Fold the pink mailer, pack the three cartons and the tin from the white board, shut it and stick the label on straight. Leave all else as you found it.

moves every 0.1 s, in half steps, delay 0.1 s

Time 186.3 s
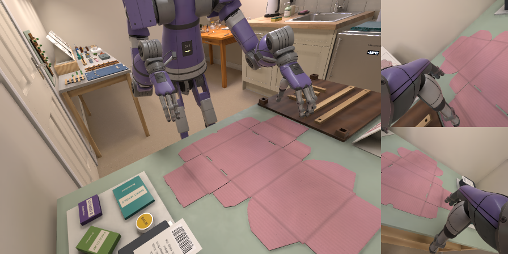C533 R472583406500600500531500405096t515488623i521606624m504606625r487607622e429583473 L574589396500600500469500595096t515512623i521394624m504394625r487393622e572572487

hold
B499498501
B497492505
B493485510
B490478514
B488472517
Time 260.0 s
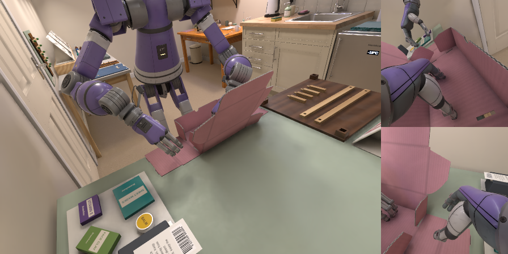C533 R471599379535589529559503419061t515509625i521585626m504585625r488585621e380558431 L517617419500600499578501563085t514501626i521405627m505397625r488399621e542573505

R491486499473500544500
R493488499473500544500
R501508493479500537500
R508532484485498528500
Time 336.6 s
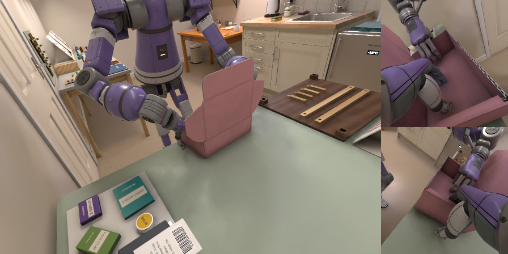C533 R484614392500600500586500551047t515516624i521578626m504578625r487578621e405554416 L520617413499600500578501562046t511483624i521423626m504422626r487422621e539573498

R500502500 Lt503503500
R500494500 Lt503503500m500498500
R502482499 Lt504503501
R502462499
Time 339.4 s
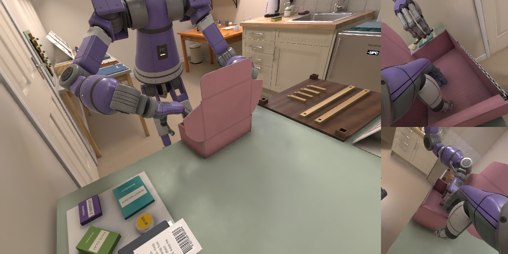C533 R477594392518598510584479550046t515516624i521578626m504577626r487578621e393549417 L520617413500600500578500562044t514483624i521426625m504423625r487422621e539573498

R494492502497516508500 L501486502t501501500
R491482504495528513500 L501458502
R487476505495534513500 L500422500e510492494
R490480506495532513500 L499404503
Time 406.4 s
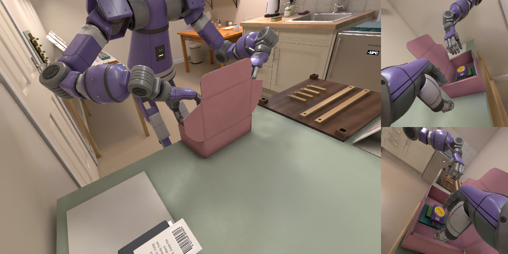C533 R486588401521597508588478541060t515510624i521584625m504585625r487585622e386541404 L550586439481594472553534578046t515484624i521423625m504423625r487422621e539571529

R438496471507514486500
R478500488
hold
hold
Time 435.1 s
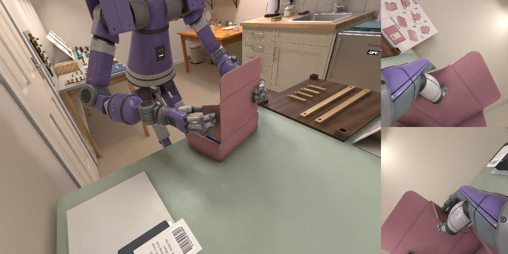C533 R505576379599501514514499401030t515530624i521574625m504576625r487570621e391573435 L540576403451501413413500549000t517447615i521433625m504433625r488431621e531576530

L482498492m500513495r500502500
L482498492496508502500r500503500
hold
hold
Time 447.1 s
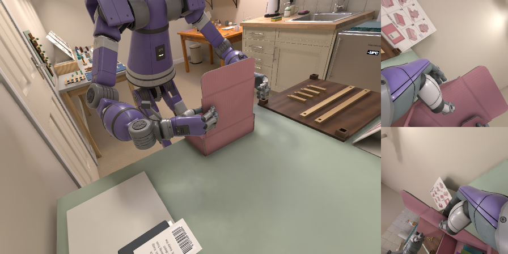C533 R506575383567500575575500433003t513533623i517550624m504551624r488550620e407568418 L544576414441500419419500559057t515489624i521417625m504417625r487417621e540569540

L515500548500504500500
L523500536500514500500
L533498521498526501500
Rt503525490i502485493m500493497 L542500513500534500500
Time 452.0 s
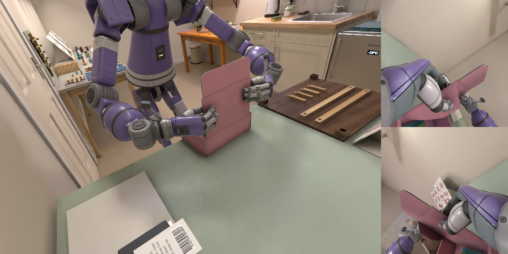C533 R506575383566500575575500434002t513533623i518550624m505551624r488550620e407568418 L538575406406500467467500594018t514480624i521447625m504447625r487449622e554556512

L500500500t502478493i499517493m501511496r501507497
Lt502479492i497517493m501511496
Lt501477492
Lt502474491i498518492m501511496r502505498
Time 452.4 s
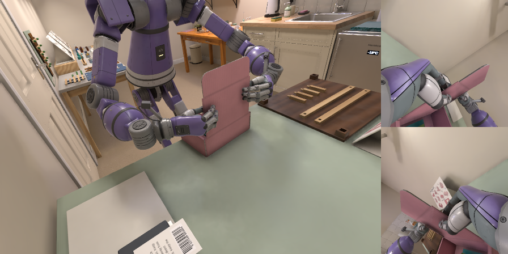C533 R507575383566500575575500434002t513533623i518550624m505551624r488550620e407568418 L538575406406500467467500594003t515470623i521453624m504452624r487453621e554556512

Li497517492
hold
Lr500502499
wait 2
R496500495500504500500r500496498 L501500491500506500500t502471489i498515492m503509494
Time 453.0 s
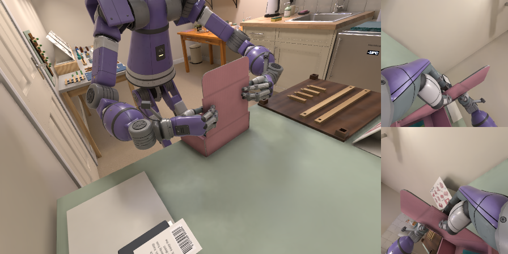C533 R506575383566500575575500434002t513533623i518550624m505551624r488550620e407568418 L538575406406500467467500594003t515472624i521455624m502454625r488455620e554556512

R493500494500510500500 L503500481500512500500
R492500492500514500500e479502511 L505502474502514499500
R492500492500512500500e480500510 L505500476502514499500
R494500496500508500500e487500505 L503500486
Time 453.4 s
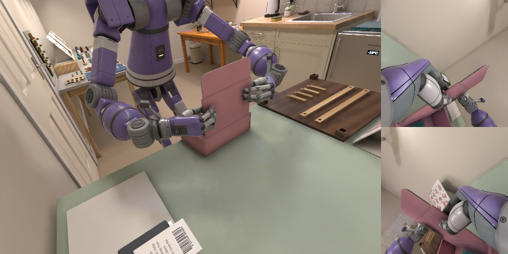C533 R506575382571500571571500429002t513533623i518550624m505551624r487549620e404569419 L539575403404500473473500596003t515472624i520455624m503454625r488456620e553555505

hold
Lt501472489m503510494r500501500
hold
Rt502518494i501488494m500496497r501498499 Lt500479494i499511495m502508495
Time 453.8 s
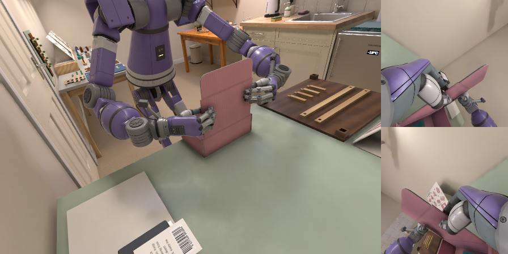C533 R505575381573500568568500427002t513533623i518550624m505551624r487549620e403569420 L539575401403500476476500597003t515472624i520454624m503454625r488456620e552553500

R500502500t501506498i501496498m500499499r500499500 L499502503500498500500t500492498i500504498m501503498r500500499
R499504503t500499500i500501500m500501500r500501500 L498504505500494500500t500501500i499500500m499499500
R500506504i500502500m500502500 L495504509500492500500t500501500i500499500m496498500r500498500
R500506504t500499499i499502500m500502500r500502500 L495506509500492500500t500502500i500498500m498498500r500498500
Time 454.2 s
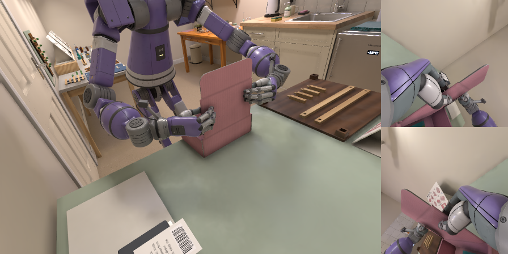C533 R505575382573500568568500427004t513532623i519551624m505551624r487550620e403569420 L539575402404500474474500596005t515473624i521453624m504454625r488455620e552554502

R500506504t499499499i500503500m500503500r500503500 L495506509500492500500t499502500i500495501m499498500r500497500
R502504504t500496500i500508501m500508501r499508501 L495506509500492500500t499503499i500493500m499492500r500495500
R502502504t500490501i500515501m500513501r500517501 L495506509500492500500t499507500i500480499m499483501r499482501
R499502503t501484501i500520501m500517501r500521501 L497504508500492500500t499512499i500471496m500478500r500472501
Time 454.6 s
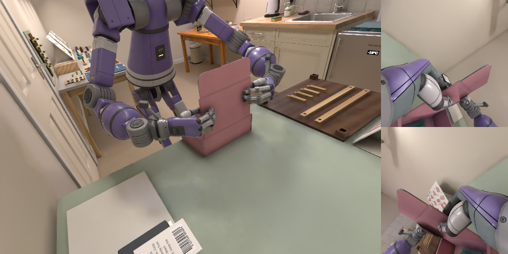C533 R505576383573500568568500427012t514528623i518555624m505555624r487554620e402569421 L538576403405500468468500595013t515478624i520450626m502449625r488451620e553556508

R494502502t502479500i501515501m499518501r501516501 L501502508500492500500t500517500i499466497m500478501r500474501
R490502502500502500500t502482499i501514500r500512501 L505500511500494500500t500517499i500481500m501489500r500483500
R487500501500504500500t502487499i502508500m499509500r500508501 L505500511500494500500t500513499i501495502m501491500
R487500499500506500500t500500501i502505500r500506500 L505500513500494500500i501504503m502495500r500497500
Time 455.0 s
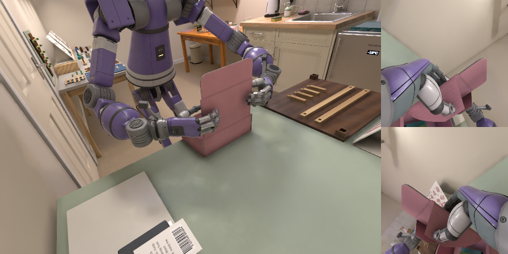C533 R504576383574500568568500426054t515506624i519575625m504576625r487575621e401569422 L538576405407500463463500593060t515495624i520416623m502425626r487422621e553557513

R487500499500506500500t499507501 L505500513500494500500t500497501
R485500500500506500500 L510500513500494500500t500493501
R483500496499508498500 L513500516500490500500i500501500
R479500491500512500500 L520500518498486501500
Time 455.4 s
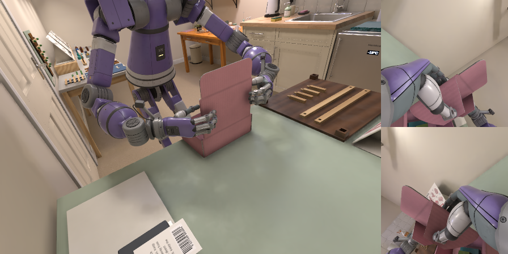C533 R501576383576500564564500424058t515508624i521580625m504580625r487581622e398570424 L540576408409500459459500591063t515498624i521419626m504420625r487419621e554557517

R470500484500520500500 L533500521498478501500
R460500476500528500500t500501500 L542500524500470500500t500499500e489514552
R454500467502532499500t500502500 L553500528501466502500t500497500
R454500461500532500500t500504500 L559500528501466502500t500496500
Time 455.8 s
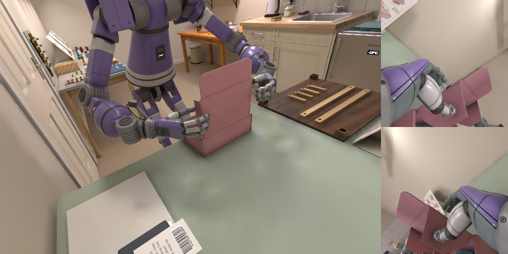C533 R495576379585501553553500415056t515509624i521580625m504581625r487581622e392570429 L546576411416500445445500584059t515494624i521420625m504420625r487419621e553559526

R454500456499532498500 L565502525500466500500t500495500
R454502456497530499500 L563502522500468500500t500495500
R466508464486514503500e493500505 L538502514500480500500
R479512474473496509500e507496484 L513500505
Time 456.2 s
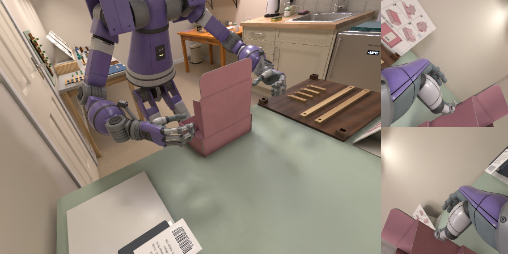C533 R486576369595501532532499405052t515513624i521580625m504581625r487581622e387571435 L560576416432500427427500568054t515489624i521420625m504420625r487419621e550561535

R491516482464484513500
R495516489459476517500
R499518492457474518500
R497518493457472518500
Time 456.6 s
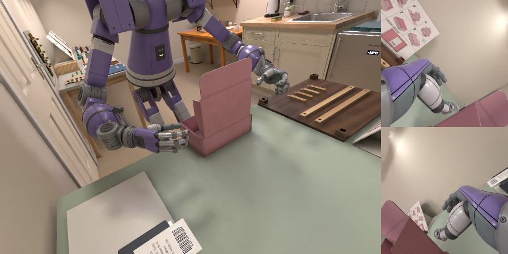C533 R482580366591517538541480411052t515513624i521580625m504581625r487581622e390570431 L562576417434500425425500566053t515487624i521420625m504420625r487419621e550562536

R500520494457472518500
R499518492457474518500
R498518494456474518500
R498518494457474518500
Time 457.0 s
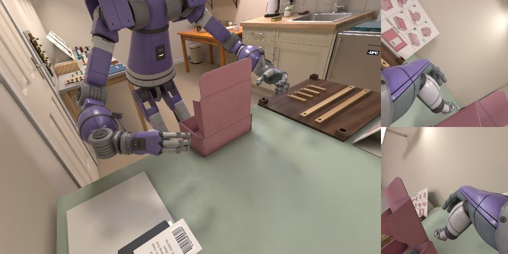C533 R482585364579541546561461431052t515513624i521580625m504581625r487581622e395567422 L562576417434500425425500566053t515487624i521420625m504420625r487419621e550562536

R498518494457472518500
R500518494456472518500
R500518496456472518500
R499518498457474518500
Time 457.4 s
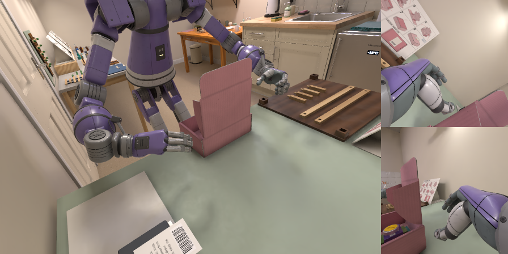C533 R481590363563564543577452459052t515513624i521580625m504581625r487581622e399563415 L562576417434500425425500566053t515487624i521420625m504420625r487419621e550562536

R499518498457474518500
R499520498457474518500
R499520498457472518500
R499520498457472516500
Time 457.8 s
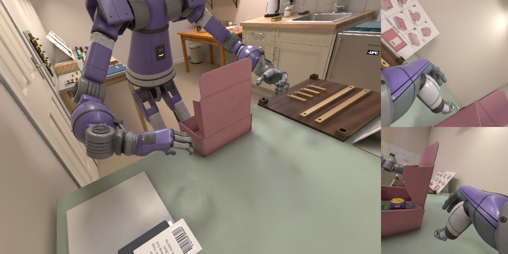C533 R480595362547583531588454489052t515513624i521580625m504581625r487581621e401559410 L562576417434500425425500566053t515487624i521420625m504420625r487419621e550562536

R499518498457472516500e497484486
R498520501459476517500
R497512499474484511500
hold
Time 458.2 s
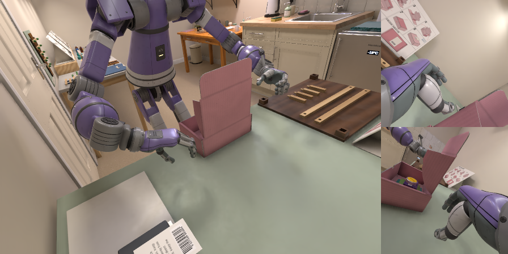C533 R479599361532594511592467520052t515513624i521580625m504581625r487581621e401556407 L562577417434500425425500566053t515487624i521420625m504420625r487419621e550562536

hold
hold
L501498497
L501490491498496501500
L502476480494492500500
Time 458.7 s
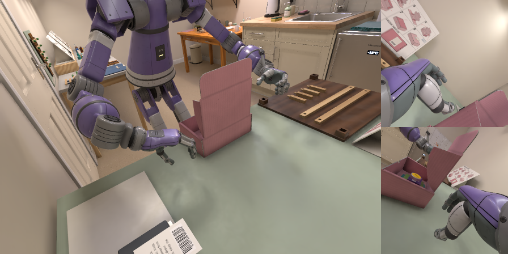C533 R479600361530595508592469524052t515513624i521580625m504581625r487581622e401556407 L562576417434500425425500566053t515487624i521420625m504420625r487419621e550562536

L501462467492490501500e499504481
L503446455491486504500e502500473
L499434446492482506500e501500467
L495430441495480504500e501500461
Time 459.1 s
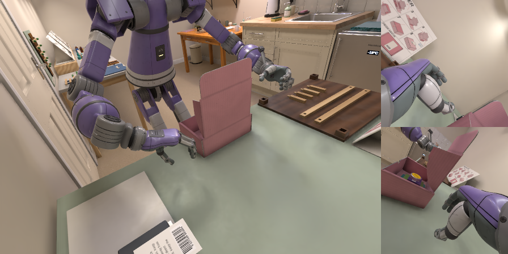C533 R479600361530595508592469524052t515513624i521580625m504581625r487581622e401556407 L562568410440495420420502560053t515487624i521420625m504420625r487419621e549562532

L489432437503482501500
L486438439512484497500
L476444441519488494500e508490451
L461452447527496491500e506488448
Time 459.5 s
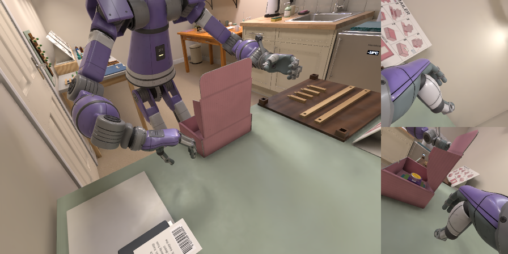C533 R479600361530595508592469524052t515513624i521580625m504581625r487581621e401556407 L561555397451496413413501549053t515487624i521420625m504420625r487419621e550561523

R500500500 L450468458536502483500e508484451
L463482472545504466500e517474456
L486502493552506453500e520466466
L504508509557508444500e525460470
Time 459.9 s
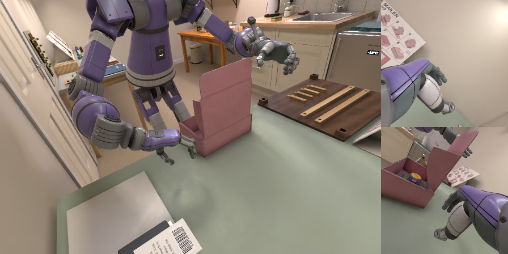C533 R479600361530595508592469524052t515513624i521580625m504581625r487581621e401556407 L553549388453524415412501548053t515487624i521420625m504420625r487419621e552558513

L508512525559512443500e523458473
L508514536560516445500e522462476
L508506544558520448500e521460476
L506502552556522453500e517462478
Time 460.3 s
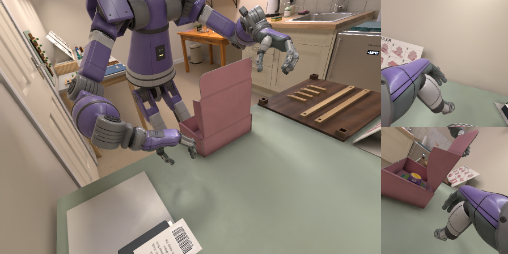C533 R479600361530595508592469524052t515513624i521580625m504581625r487581621e401556407 L554552393466571438420512558053t515487624i521420625m504420625r487419621e557550507

L507496558554524458500e516462481
L505494559550524464500e514466481
L506492556546522470500e511470485
L505490548538520476500e510474487
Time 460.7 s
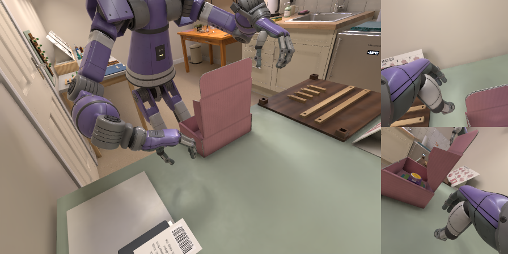C533 R479600361530595508592469524052t515513624i521580625m504581625r487581622e401556407 L556553406485596475434510575053t515487624i521420625m504420625r487419621e560543504

L503490538529516481500e507478491
L501494530523512488500e505484491
L502492521516508491500e502488495
hold
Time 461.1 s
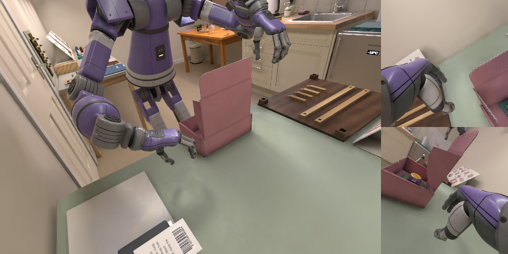C533 R479600361530595508592469524052t515513624i521580625m504581625r487581621e401556407 L557551416498600498445500583053t515487624i521420625m504420625r487419621e562538502

hold
hold
hold
R539508521507490506500t500499500i500502500m500501500r500501500 L478500488t500499500i500501500m500501500r500501500
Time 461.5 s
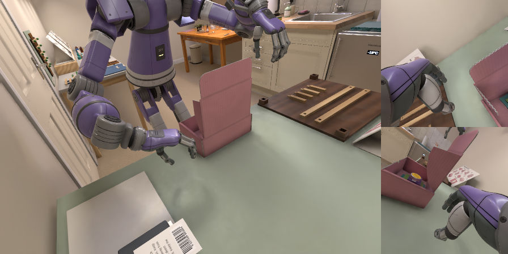C533 R479600361530595508592469524052t515513624i521580625m504581625r487581621e401556407 L558551417499600501446499584053t515487624i521420625m504420625r487419621e562538501

R575514540515478511500t500493500i500507500m500507500r500507500 L454500473t500495500i500505500m500505500r500505500
R593518548519472514500t500488500i500513500m500512500r500512500 L447500466497498499500
R593518548518474512500t500486500i500514500m500514500r500514500 L447502466t500497500i500501500m500501500
R592518551518474512500i500509500 L442500465t501489499i500506499m500503499
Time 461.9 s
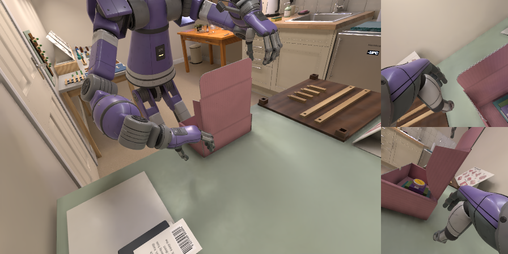C533 R493603369521595522590472534070t515505625i521590626m504589625r487590622e414556404 L549551412500600500445500584044t515483624i521424625m504424625r487424621e559538496

R590518550518474512500 L440500464t500500501i500501500m500501500
R572514544514480512500 L442500464t500494499i500505499m500504499
R555510538509486507500 L441500462t499504500i500498500m500499500
R535508531 L436500461t500502500m500499500e472488453
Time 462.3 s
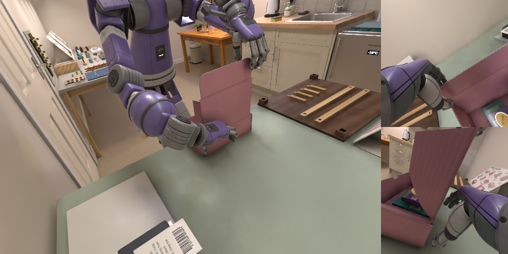C533 R510606380509593535585475546083t515497624i521596625m504596625r487597622e440551403 L537551404500600500445500584036t515478624i521427625m504426625r487424621e553538486

R521506526501498502500 L436500461e482470457
R514506524 L438498461e486458460
R516504524 L443498463e485456463
R509504516 L465500478498500501500e491472478
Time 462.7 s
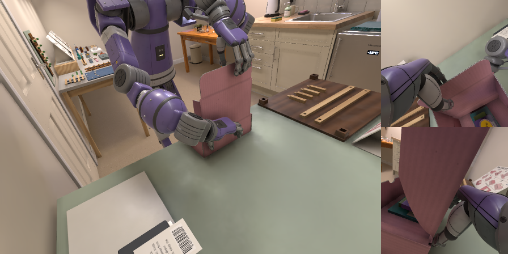C533 R514607386507593536585475547084t515497624i521596625m504596625r487597622e444552405 L524551396500600500445500584042t515481624i521425625m504425625r487424621e549533476

L488500492
hold
hold
Lt500497500i500502500m500502500r500502500
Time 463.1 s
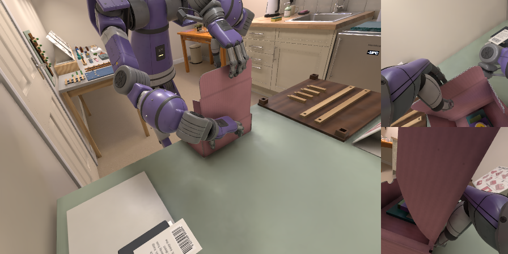C533 R515608387507593536585475547084t514497624i521596625m504596625r487597622e444553405 L521551394500600500445500584042t515481624i521425625m504425625r487424621e547529473

Rt501501500 Lt500495500i500504500m500505500r500504500
L500502500r500504500e505490502
Lt500496500i500504500m500505500r500504500
Rt502501500 Lt500496500i500504500m500504500r500504500
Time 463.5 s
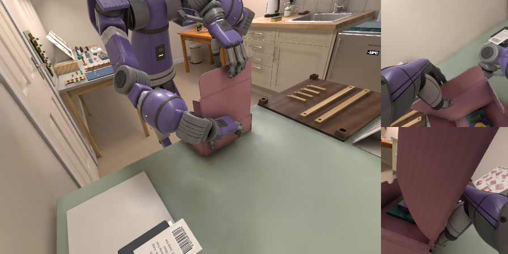C533 R515608387507593537585475547083t514498624i521596625m504596625r487597622e444553405 L521551393500600499445500584033t515477624i521429625m504429625r488428621e548529473

Lm500504500r500504500
Lt500496500i500504500m500504500r500504500
Lt500496500i500503500m500504500r500504500
Lt500496500i500504500m500505500r500504500
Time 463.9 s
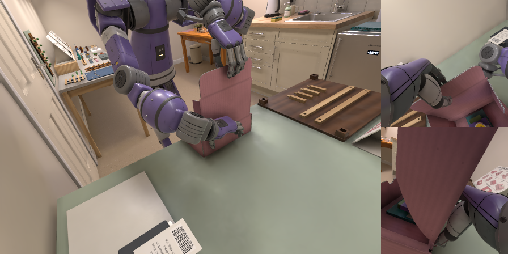C533 R515608387507593537585475547083t515498624i521596625m504596625r487597622e444553406 L521551393500600499445500584024t515473624i521433625m504434625r488433621e548528473

Lt500496500i500504500m500505500r500504500
Lt500496500m500505500r500504500
Lt500496500i500504500m500505500r500504500
Lt499496500i500504500m500505500r500504500
